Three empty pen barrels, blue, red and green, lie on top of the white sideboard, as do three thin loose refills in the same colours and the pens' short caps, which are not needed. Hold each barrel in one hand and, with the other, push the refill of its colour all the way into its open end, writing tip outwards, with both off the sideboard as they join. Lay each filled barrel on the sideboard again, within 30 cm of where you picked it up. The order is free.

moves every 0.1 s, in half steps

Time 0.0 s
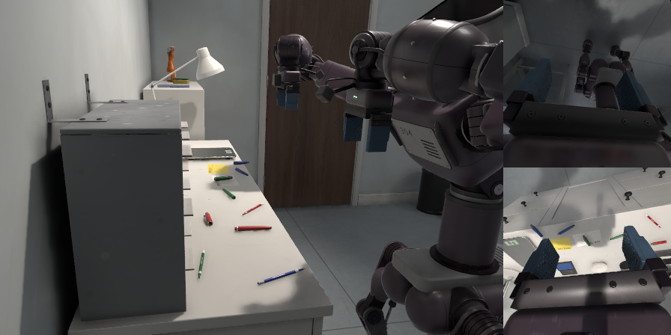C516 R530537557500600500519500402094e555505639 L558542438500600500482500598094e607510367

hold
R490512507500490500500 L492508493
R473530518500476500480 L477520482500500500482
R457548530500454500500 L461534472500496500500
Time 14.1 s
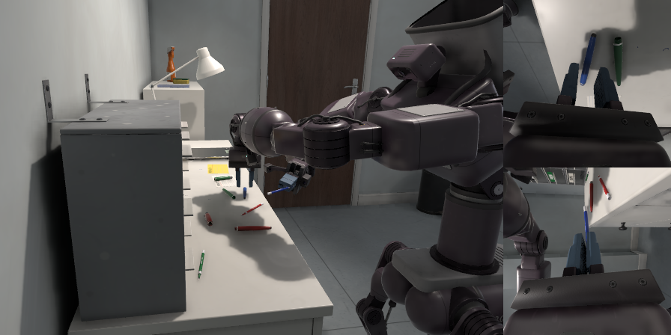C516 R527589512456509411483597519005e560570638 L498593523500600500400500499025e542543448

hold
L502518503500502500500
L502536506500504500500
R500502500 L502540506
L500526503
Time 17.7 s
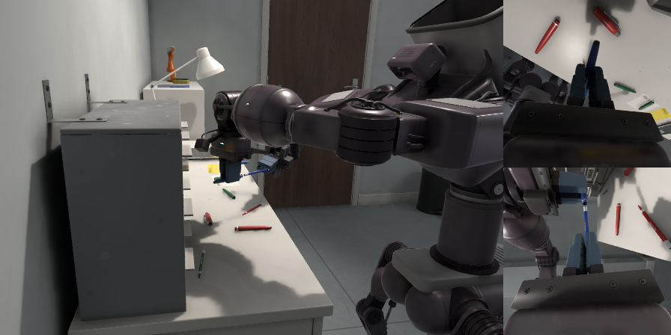C516 R511571497456509411483597519005e541557624 L489574475499600499432500574010e550531413

hold
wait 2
R496500495 L501500502
R494500489
R493500490
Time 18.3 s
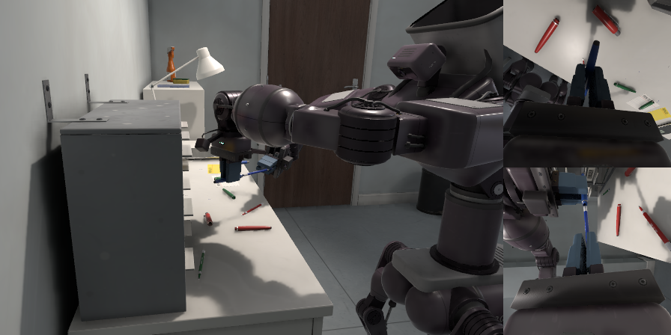C516 R510571496456509411482597519005e540557623 L489574475499600499432500574010e550531413

R492500493
R492500493
R494500492
R496500495
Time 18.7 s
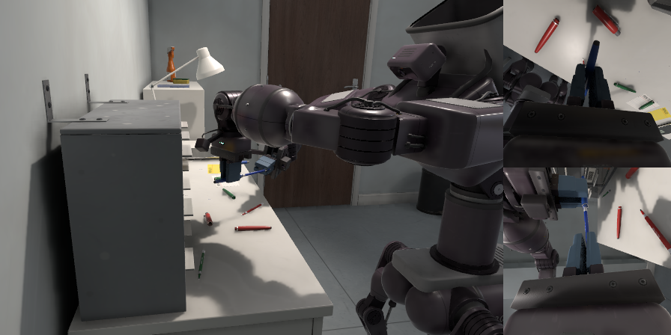C516 R509571495456509411482597519005e539557622 L489574475499600499432500574010e550531413

hold
hold
R485500486
R469500473
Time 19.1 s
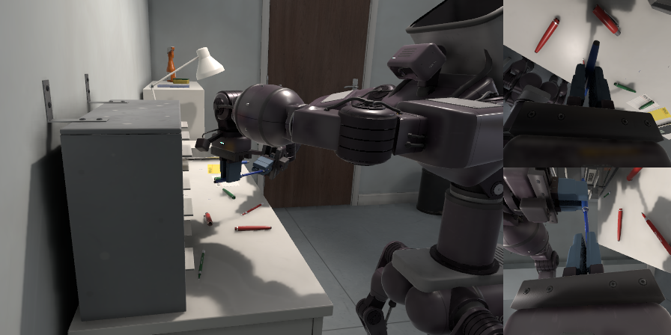C516 R507571493456509411482597519005e538557620 L489574475499600499432500574010e550531413

R459500463
R458500461
R465498467
R473500475
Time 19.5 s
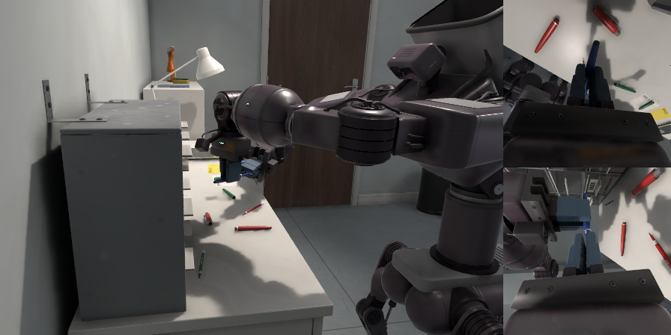C516 R499571486456509411482597519005e534558612 L489574475499600499432500574010e550531413

R480500483
R485500486
hold
R495498496500502500500
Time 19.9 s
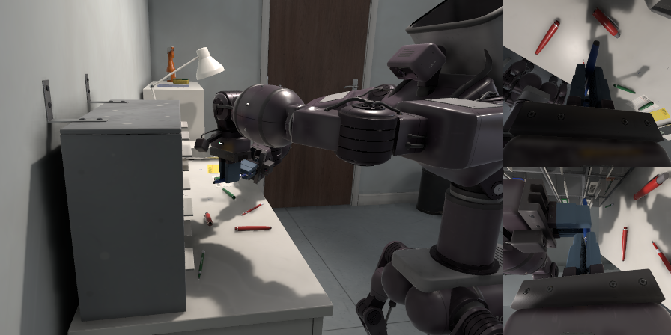C516 R496571483457510410483597519005e532558609 L488574474499600499432500573010e550531413

R496498498 L502500506
hold
R496500498500502500511
hold
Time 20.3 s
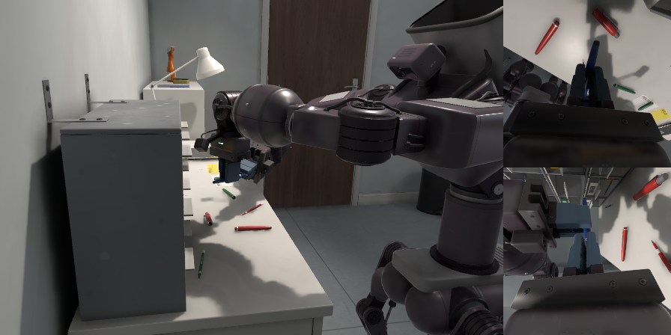C516 R496571483456510411483597519007e532557609 L488574475499600499432500574010e550531413

hold
hold
R506500505500500500505
R532500529
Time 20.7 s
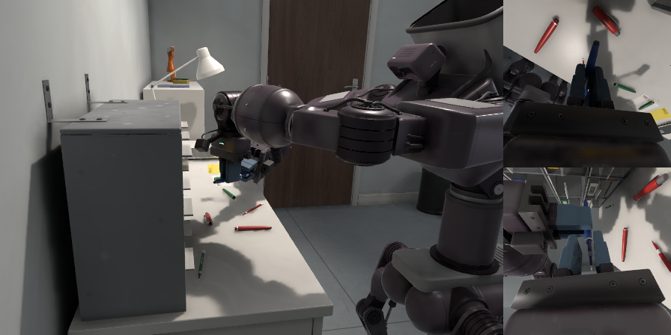C516 R497571484456510411483597519021e532557609 L489574475499600499432500574010e550531413

R560502550500500500505 L498500501
R577502545498502501500 L489504506
R581502521498506501500 L480512513500504500500
R574504489500520500500e506550481 L490522543500520500500
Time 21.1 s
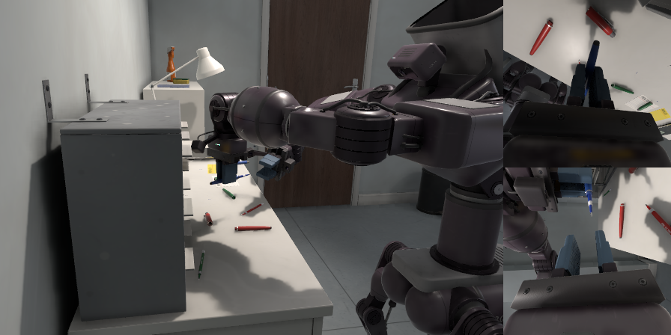C516 R513572491452509413483597520026e538560618 L486576477499600499434500575010e549532416

R566504468500538500500e502596436 L507524572500538500500
R558504461500548500500e515634401 L516522581500554500500
R553504465500550500500e528636384 L514518572500568500500
R553504465500552500500 L515518566502576499500
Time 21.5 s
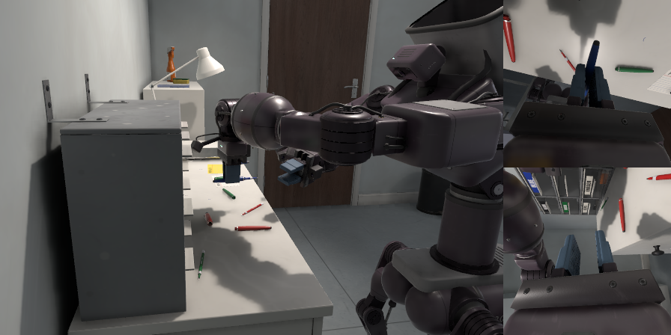C516 R525572483426510434491597524026e540584600 L489581494499600499473500596010e545535425

R561504459500554500500 L515518566502582499500e489504541
R561504461500546500500 L516520568500588500500e489502546
R538500477500524500500 L516518571500590500500e490506550
R511500494500508500500 L518522577502590499500e489510556
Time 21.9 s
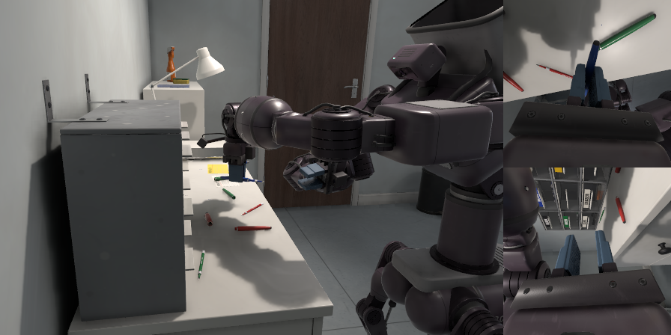C516 R535572477411510455498597526026e546598575 L493585509500600500537500593010e543536436

L518526584502588499500
L518534584500574500500
R500498500 L517548575500544500500
L513560558500516500500
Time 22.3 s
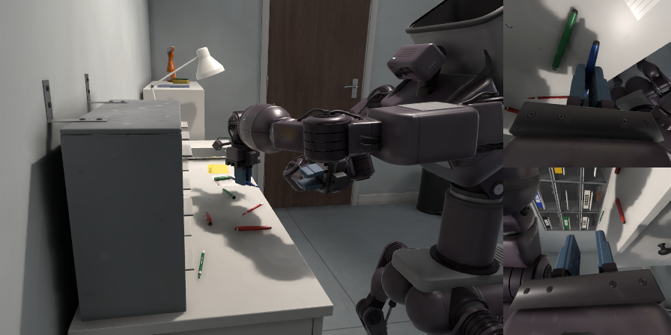C516 R535572478411510455498597526026e546598574 L497594525500600500573500568010e541540450

L506558528
L502538509
L500516500501500502500
hold
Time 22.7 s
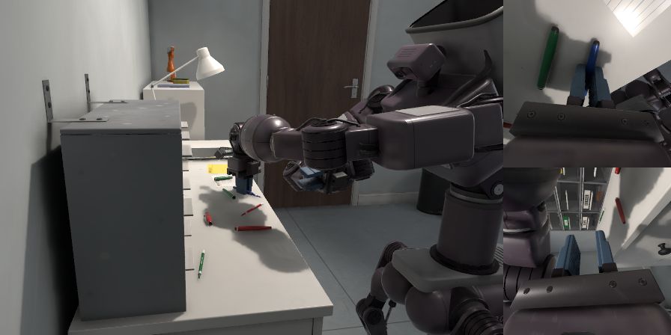C516 R535572478411510455498597526026e546598574 L497600528500600500574500568010e542545453

L500502500
hold
L500502500500500500511
hold
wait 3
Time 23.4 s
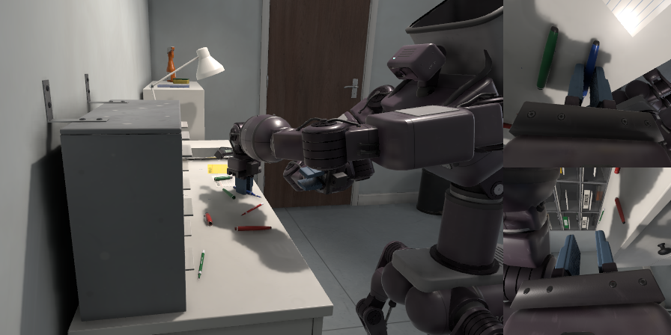C516 R535573477411510455498597526026e546598574 L497600528500600500574500567013e542545453

hold
L499492496
L500470490e497476490
L505452476500512500500
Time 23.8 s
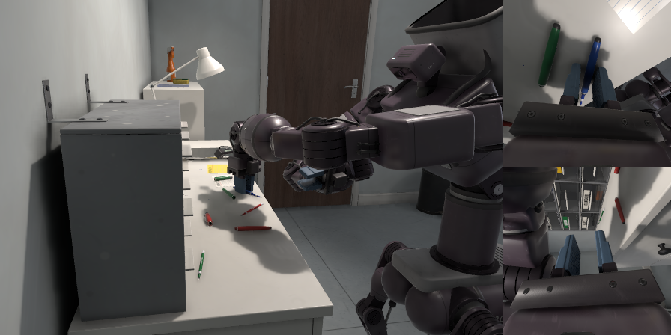C516 R534573477411510455498597526026e546598574 L497598527500600500574500568021e541543452

L510452450500540500500
L513468435499564498500
L511482434499578498500
L512488443500586500500e509486438
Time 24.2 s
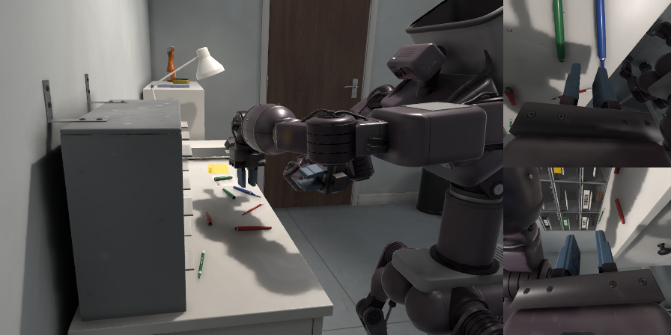C516 R534573477411510455498597526026e546598574 L499591517500600500592500539021e542539439

L513490445502588499500e509486443
L511494442500588500500e512490443
L511498439500588500500e517494442
L511504439500576500500e518496444
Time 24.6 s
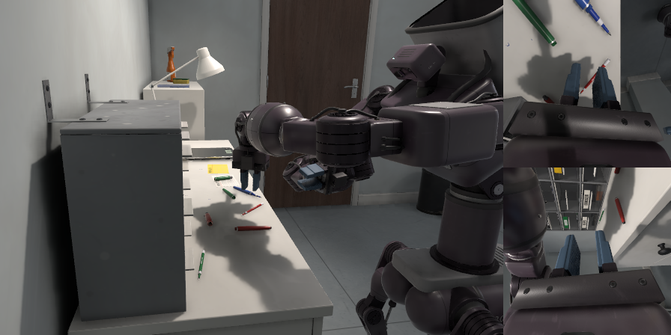C516 R534573477411510455498597526026e546598574 L502589502499600500594500467021e545537427

L511520449500550500500
L507530467499524498500
L502520483499508498500
L501504494500502500500
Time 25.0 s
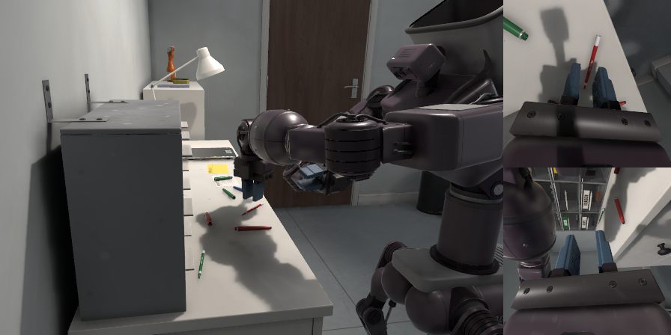C516 R534573477411510455498597526026e546598574 L504593494500600500584500445021e547538420

hold
hold
hold
R500500500 L503522500
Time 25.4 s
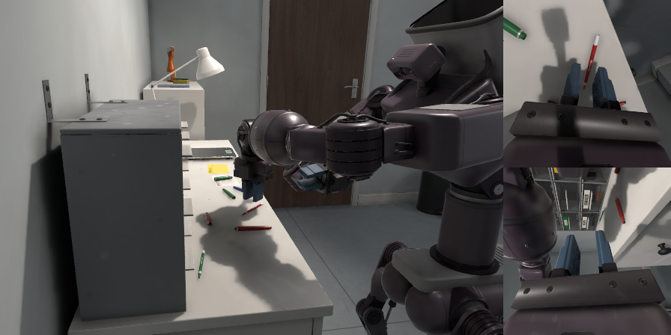C516 R534573477411510455498597526026e546598574 L504593494500600500584500445021e548538419

L507540500
L507544500
L503528500
L500514500
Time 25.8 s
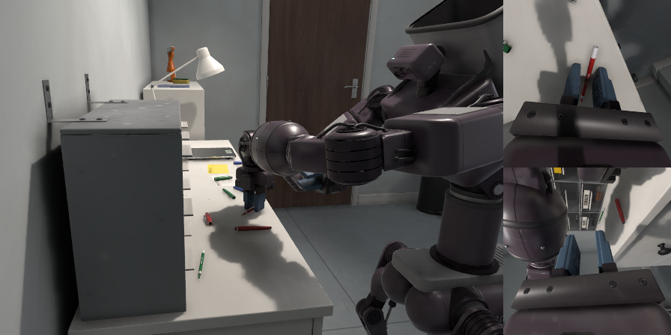C516 R534573477411510455498597526026e546598574 L505600494500600500584500445021e548542419

hold
hold
L500508500500500500479
hold
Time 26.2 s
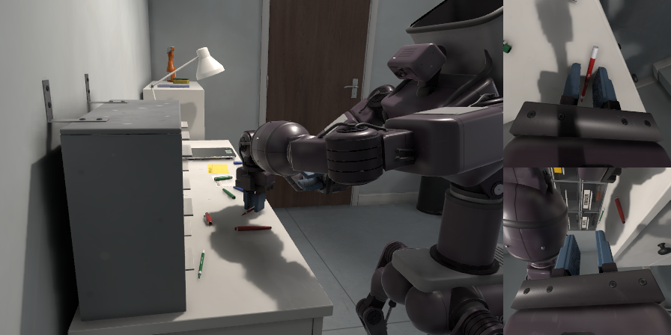C516 R535573477411510455498597526026e546598574 L505600494500600500584500445021e548542419

hold
hold
hold
hold
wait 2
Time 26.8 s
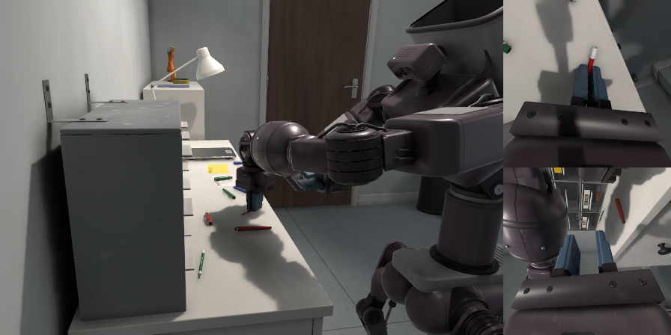C516 R535573477411510455498597526026e546598574 L505600494500600500584500445004e548542419

L499484498500496500500
L500462500500486500500
L500444500500458500500e499466498
L502448499499432498500e500468497
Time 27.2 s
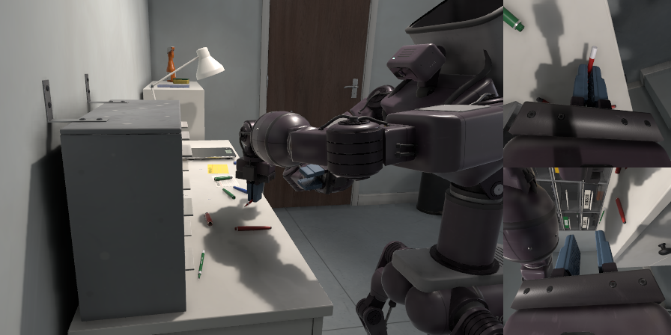C516 R535572477411510455498597526026e546598574 L505592494500600500593500464004e548539419

L501460492499418498500e502478493
L501472484500416500500
L503472480500416500500
L506474478500416500500
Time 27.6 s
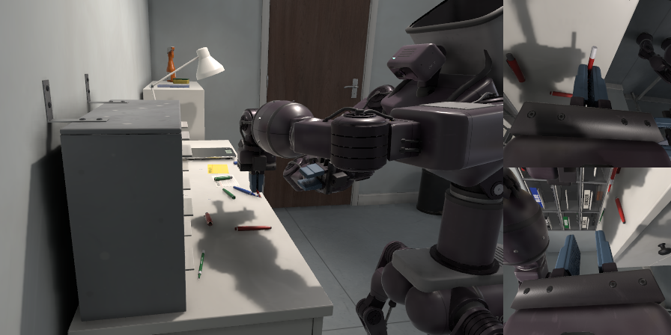C516 R535572477411510455498597526026e546598574 L506585491500600500597500526004e549535416

L505480476500416500500e509488478
L503484475500416500500e509488478
L505484474499416498500e512490479
L507484472500416500500e513490478
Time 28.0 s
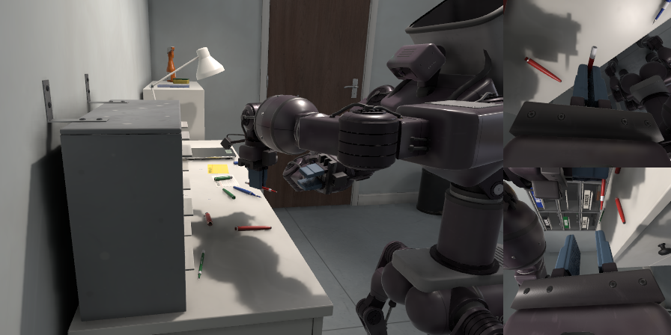C516 R534572477411510455498597526026e546598574 L507581485500600500563500578004e551533411

L505484471500418500500
L506486468500416500500
L511482464499416498500
L518478461500422500500
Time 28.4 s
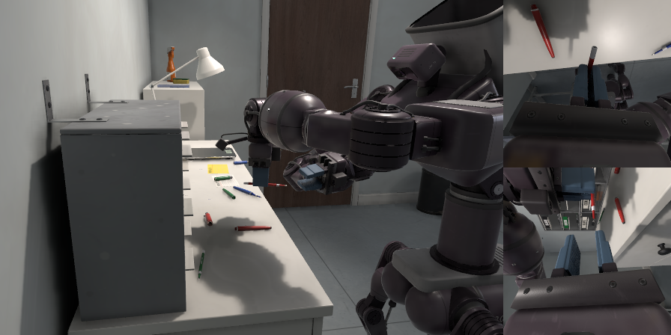C516 R534573477411510455498597526026e546598574 L509577478500600500506500600004e554531405

L531480469500450500500e522484463
L542488479e521484469
L528494491499496498500
L510496497
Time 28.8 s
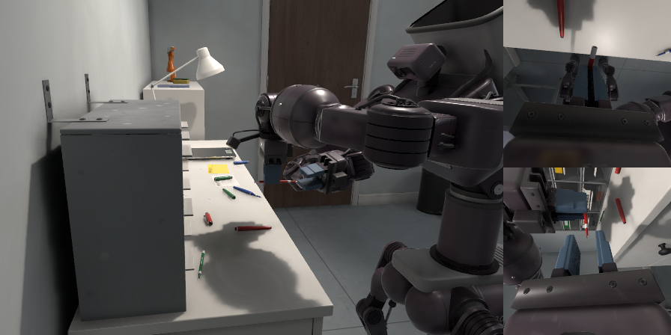C516 R535572477411510455498597526026e546598574 L515575474500600500490500600004e559529399

hold
hold
hold
hold
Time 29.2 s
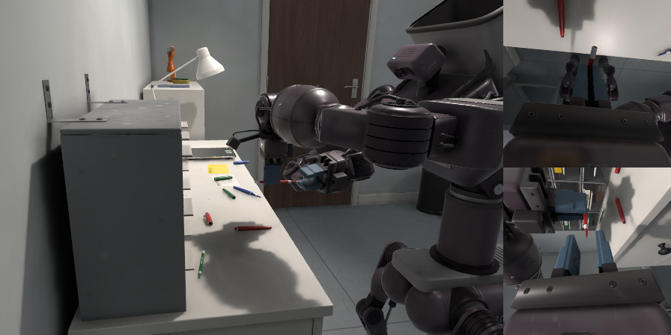C516 R535573477411510455498597526026e546598574 L515575474500600500490500600004e559529399

L500500500
hold
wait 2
R473498498
R448498494500500500495
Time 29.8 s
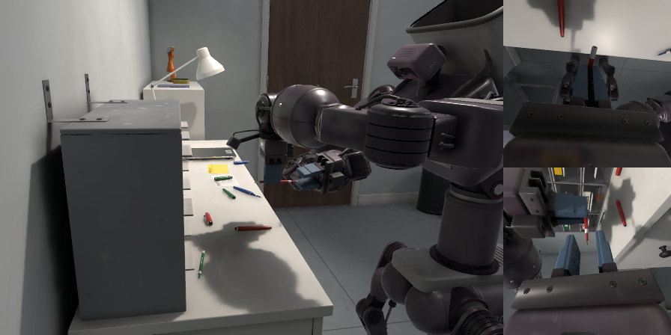C516 R531572477411510456498597526026e546597575 L515575474500600500490500600004e559529399

R447498493
R461500495
R479500498
R493500500 L500500500
